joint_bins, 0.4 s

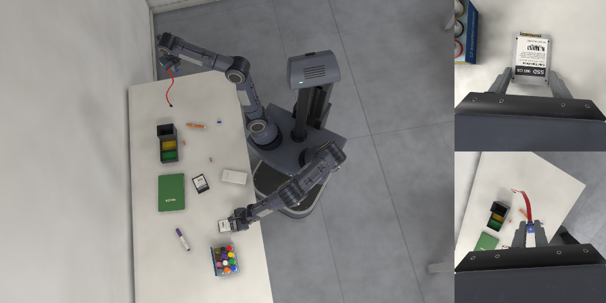R joints 49 -7 -22 60 -16 97 31, 91 -619 1238, -7 -20 -98, -95 32 0, 14. L joints -21 67 -2 92 -50 1 18, 540 -77 748, 35 -40 -85, -76 -65 -1, 69. Torso joints 484. Base. Camera 686 257 2604, -24 -29 -93, -53 84 -13

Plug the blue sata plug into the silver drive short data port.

128 128 128 128 128 128 128 1 128 128 128 128 128 128 128 133 128 128 128 128
